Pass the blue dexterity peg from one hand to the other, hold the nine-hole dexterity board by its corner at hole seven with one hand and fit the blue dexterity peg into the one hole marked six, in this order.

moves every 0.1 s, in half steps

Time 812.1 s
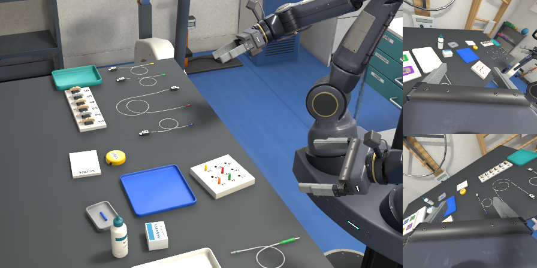C534 R516689617414541470485536592110e621624597 L561683487417534544536473589110e673625486

R500500500500500500496
R494502489502496500500
R483506472508488501490
R468512454514480502500
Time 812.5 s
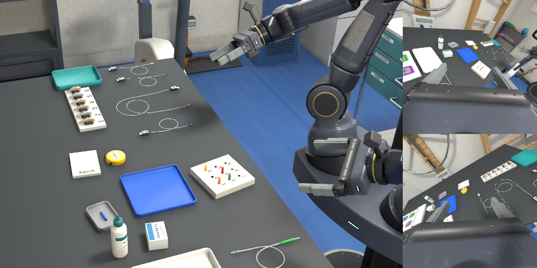C534 R514690613416542467480533592100e621623598 L561684487417534544536473589110e673625486

R458516440516474501494
R454520431520470502500
R454520429522466504494
R456518429522466504500
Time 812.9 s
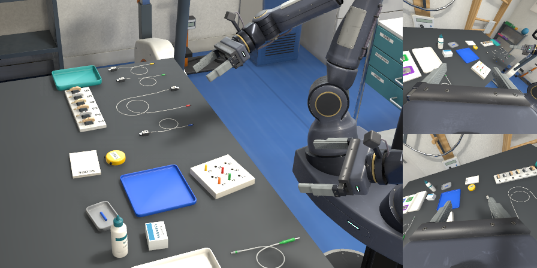C534 R504694599424547455459519589088e612622606 L561684487417534544536473589110e673625486

R459518434520468502495
R459518436520468502500
R460518438520468504494
R460518438520466504500
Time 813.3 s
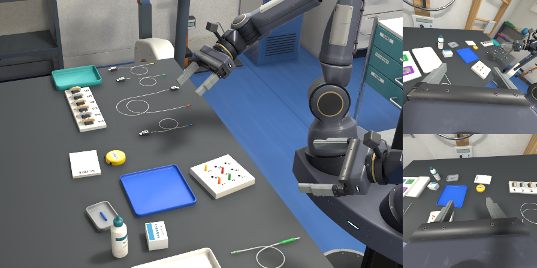C534 R496697587433552447441507581077e599622612 L561684487417534544536473589110e673625486

R462518440520466504495
R464516443522466502500
R466516443522468502495
R466516443520468504500 L502498500
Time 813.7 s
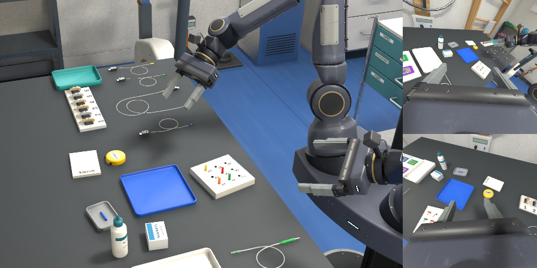C534 R488701574446560441423495564067e584622614 L561684487417534544536473589110e673625486

R464516443520468504495
R465516447520468504500
R465516445520468502495
R467516445520468502500
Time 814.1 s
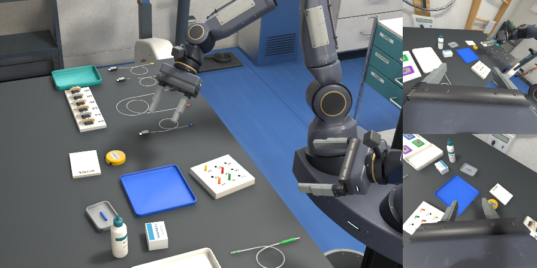C534 R480705562460568439411485542057e569625613 L561683487417534544536473589110e673625486

R465516447522468504495
R465516447522466504500
R465516447520468504494
R465516447520468504500
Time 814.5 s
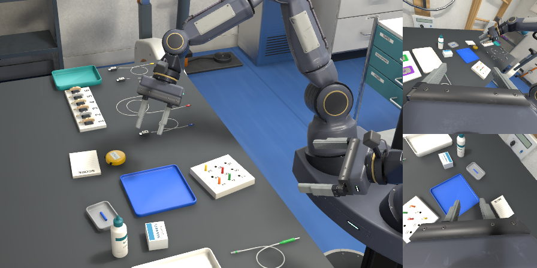C534 R472709551473577442404479517046e555630609 L561684487417534544536473589110e673625486

R465516447520468504495
R463518445522468502500
R461518444522468502494
R459518444520468504500
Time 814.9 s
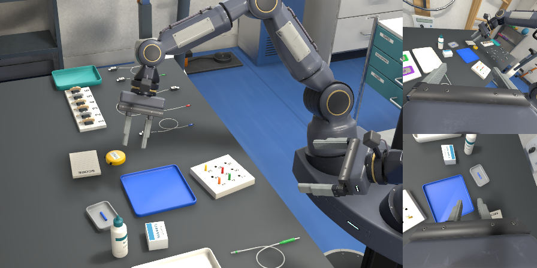C534 R463713538486586451404477487035e541637599 L561684486417534544536473589110e673625486

R458518442520466504493
R456518439522466504500
R454518437522466504494
R458522440518470503500
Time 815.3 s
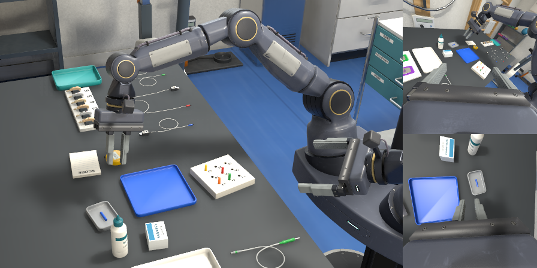C534 R454718525495592462411479460022e528650584 L561684486417534544536473589110e673625486

R461528444516474503500
R464534449514478502500
R474544455510484502500
R484552465506492503500
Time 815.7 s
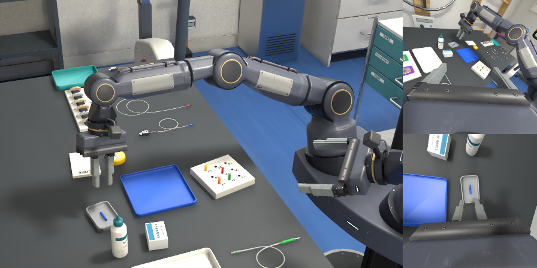C534 R447726515500595470417483446022e519670567 L561684486417534544536473589110e673625486

R494540479502496502500
R498524489
hold
R502502500
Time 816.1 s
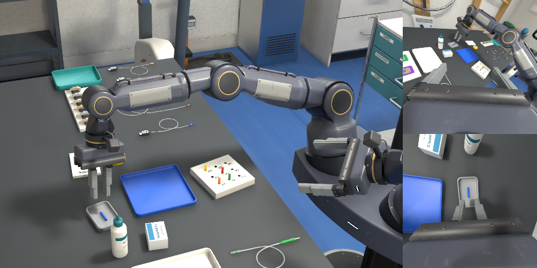C534 R446731513500596470418483445022e517677564 L561684486417534544536473589110e673625486

hold
hold
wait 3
R504498503
R504496503
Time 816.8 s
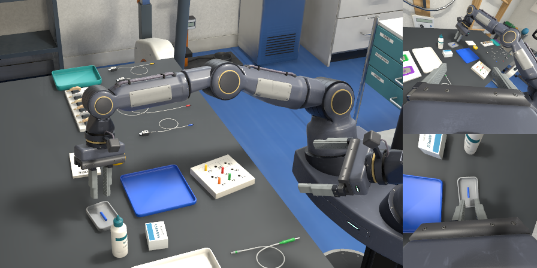C534 R446731513499595470418483445022e518676564 L561684486417534544536473589110e673625486

hold
hold
hold
R507518495502502500495
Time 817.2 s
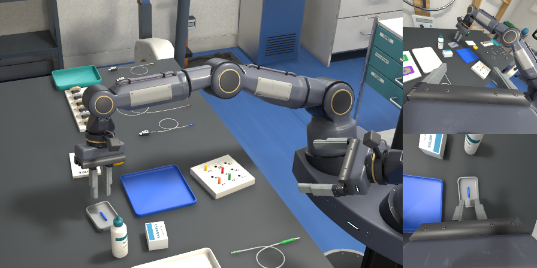C534 R446731513499595470418483445022e518676564 L561684486417534544536473589110e673625486

R508538489502502500492
R509550485500502500500
R506548487
R505536493
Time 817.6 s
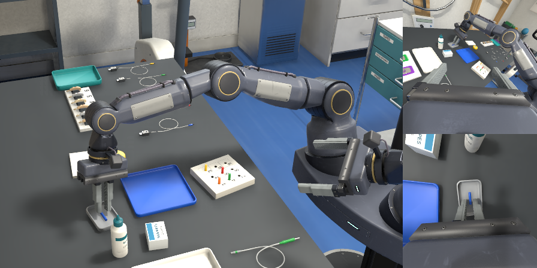C534 R448740510499596471417483446014e518677563 L561684486417534544536473589110e673625486

R503518496
R500506498
hold
hold
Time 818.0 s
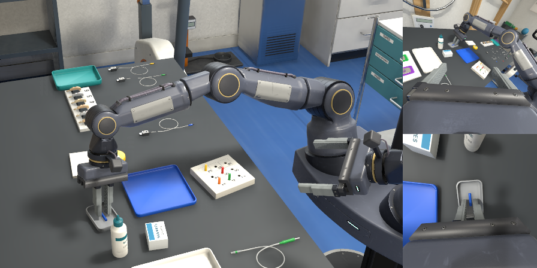C534 R448742509499596471417483446014e517678563 L561684487417534544536473589110e673625486

R502504500500500500486
hold
hold
hold
hold
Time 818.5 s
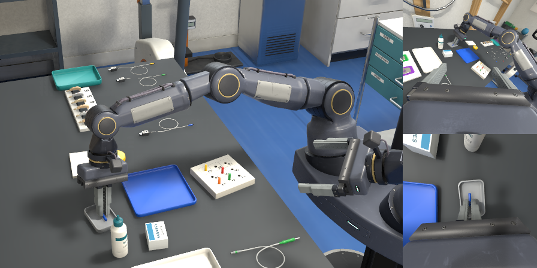C534 R448743509499596471417483447006e517678563 L561684486417534544536473589110e673625486

hold
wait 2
R504480501 L484502511498508502493
R508458503498502500500 L464504522495518503482
R521436510492504497500 L444508531495526505500
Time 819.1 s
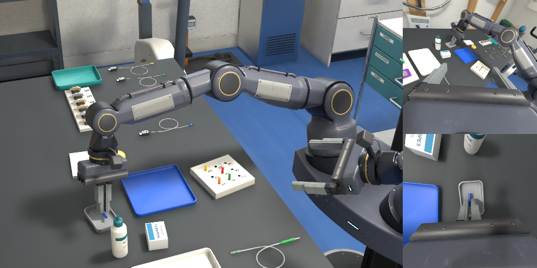C534 R448739509499596470417482447005e518676563 L557684488419534548541474587100e668624483

R541428522486506489500 L432508537493532507479
R559438531478510486500 L425510541493536507500
R573458535475512483500e526418594 L425510543492538509489
R579466537473514481500 L425512541492538509500
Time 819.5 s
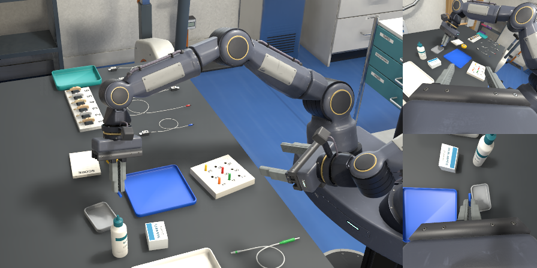C534 R459727515504590457412483455005e523657578 L542686497432534566563481575068e645624475

R577466536471512479500 L428510540491536506488
R576464538471512481500 L428510538491536506500
R574466538471512481500 L428510538492536509489
R575466536471514481500 L429512536492536509500
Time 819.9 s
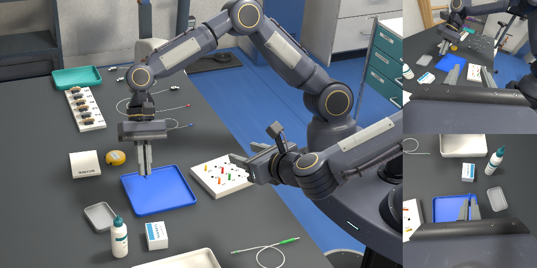C534 R474720522511579439406487467005e531646596 L526689505450535579582489556045e623631471

R576464538471514481500 L426512538492538509488
R574464538473512481500 L429512536493536507500
R573464537473512481500 L428514540493536507490
R563468532475510483500 L429524546493534507500
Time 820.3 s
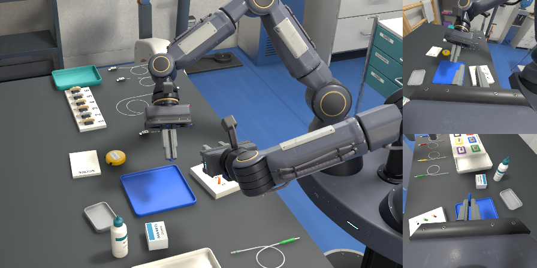C534 R490713530513563424402495479005e542639610 L510692513472538588595496532022e600643472

R550474525480508486500 L435534555495530507500
R536482517485504491500 L453542557497520506500
R523488510491502494500 L473540550497508504500
R513494504 L490528533
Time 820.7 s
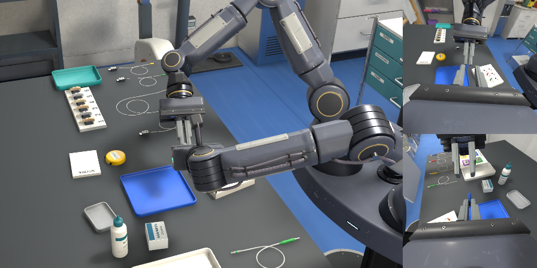C534 R497710534514554417401499483005e548636614 L500699523485540590599499517023e584657478

L497514518
L501506506
hold
hold
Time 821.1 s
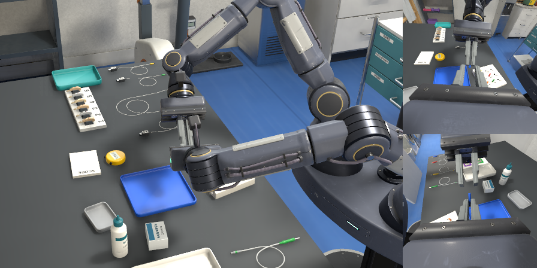C534 R498709534514553416401500483005e548636614 L499703527485541590599500517023e583657479

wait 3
L505496497
hold
hold
R502498498
hold
hold
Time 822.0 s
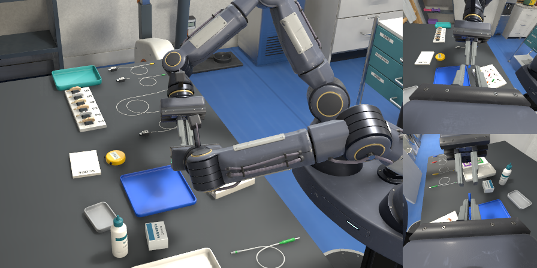C534 R498709534514553416401500483005e548636614 L499703526485541590599500517023e583657478

L502508511
L500518520502502500500
L499524526
L498522522
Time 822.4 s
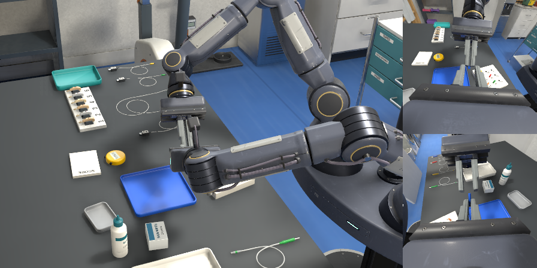C534 R498709534514553416401500483005e548636614 L498706530485540590599500516023e582658479

L499514516
L501506508
L503502505
hold
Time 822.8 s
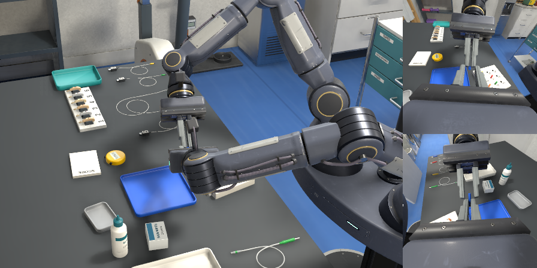C534 R498709534514553416401500483005e548636614 L498708532485540590599500516023e581659480

hold
L502496498500500500477
hold
hold
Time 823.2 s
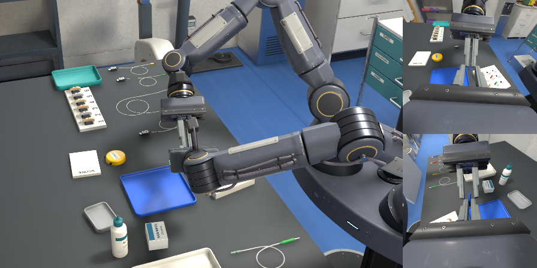C534 R498709534514553416401500483005e548636614 L498708532485540590599500516023e581659480

hold
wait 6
L504498501
hold
hold
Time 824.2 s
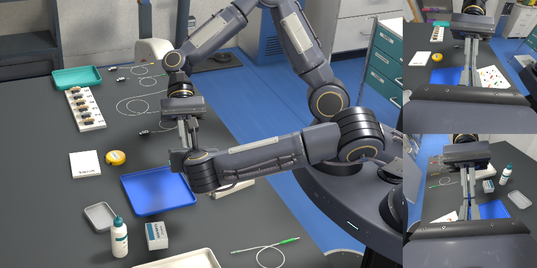C534 R498709534514553416401500483005e548636614 L498708532485540590599500516005e581659480

R502498498500502502512
hold
R502498498500500500500
hold
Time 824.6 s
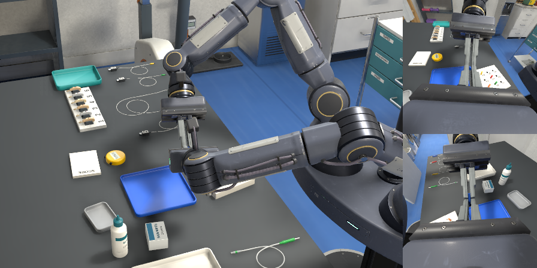C534 R498709534513553416401500484005e548636614 L498708532485540590599500516005e581659480

hold
hold
R504494511 L504496499496500499500
R505488529 L511492496492502501500
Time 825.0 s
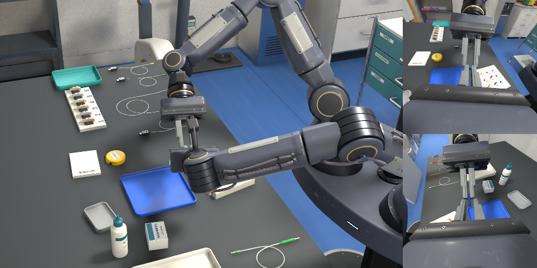C534 R498709535514553416401500484017e549636614 L498708532486541590599500516005e581659481

R521494542504504501500 L518496501484504501500
R551512542508508501500 L524510514476508500500
R579528533510510502500 L527518529470510499500
R589536524510512500500 L527522533465510500500
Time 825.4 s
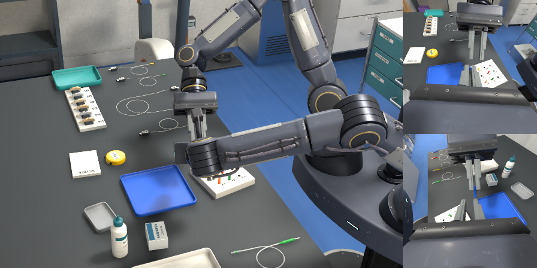C534 R507711543509557418401500488017e559630616 L502710535490555583599501511005e583654486

R592540519512512500500 L527522531465510500500
R594542517512512500500 L527522529465512500500
R593542515512512500483 L527522529465512500500
R593544515512512500500 L527522531465512500500
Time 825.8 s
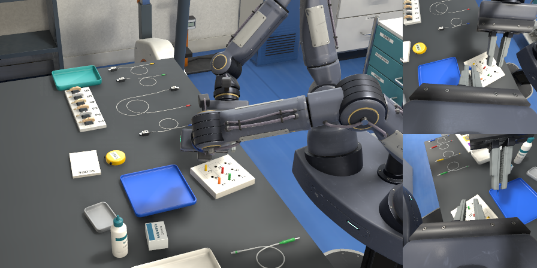C534 R523719546503562422400500496017e572625615 L507714541496571570600503503005e584649497

R577546510510510502500 L527520531465510500500
R551546499506506501500 L527520529465510500500
R526538490 L525520529467510500500
R512526490 L527524531468510498500e508496568
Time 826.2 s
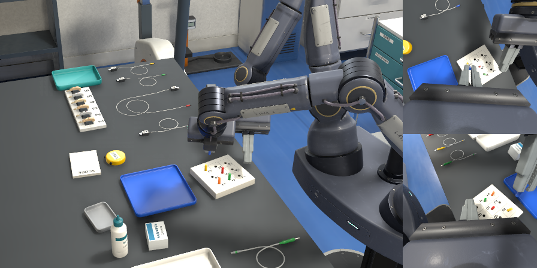C534 R537729547498567425400500503000e573625615 L512719547501586550600502495005e586646509

R505512493 L523530531472508499500
R505504497502500500500 L517538529482506501500
L511536520490504500500
L506524511
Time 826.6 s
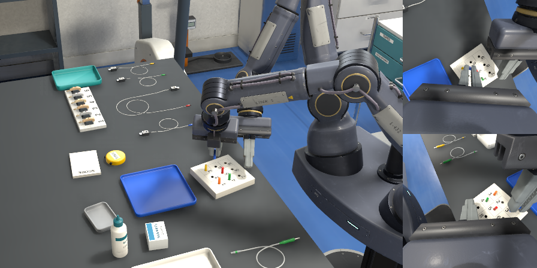C534 R538732546498567426400500503000e571625615 L516726553503594535599500489005e587647519

L503512507
hold
hold
R502498500 L504498499
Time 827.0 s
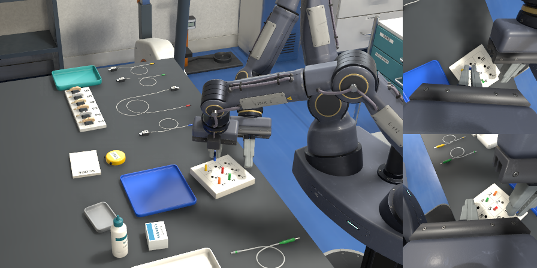C534 R538732546498567426400500503000e571625615 L516729555504594534599500488005e586648519

hold
hold
hold
R503512496 L505508505502500500500
R505526493498500500500 L506516509
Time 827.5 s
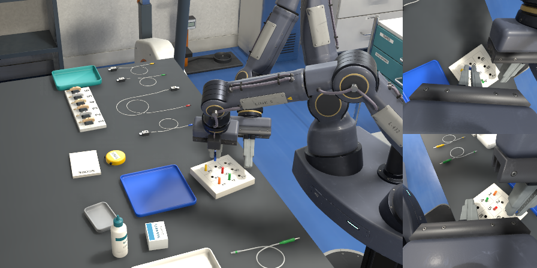C534 R537732546498567426400500503000e570626615 L516729555504594534599500488005e586648519

R505530493 L506520509
R505524497 L505516507502500500500
R504516499 L506512503
R504510499 L504508499
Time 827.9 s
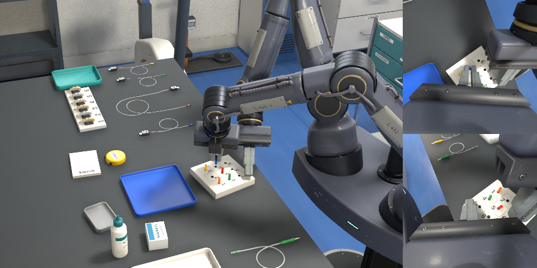C534 R538738545498566425400500503000e562629616 L517733557504594535599500488005e586649520

R502504500
hold
hold
hold
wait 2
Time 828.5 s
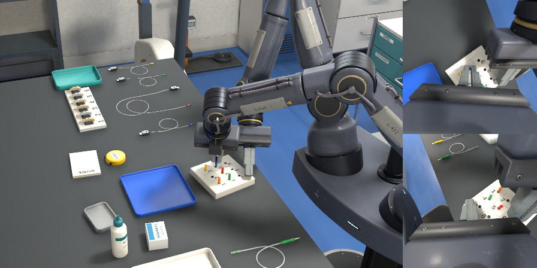C534 R538738545498566425400500503000e562629616 L517734556504594535599500488005e586649520

hold
L500498500
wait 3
L502500500
L500502500
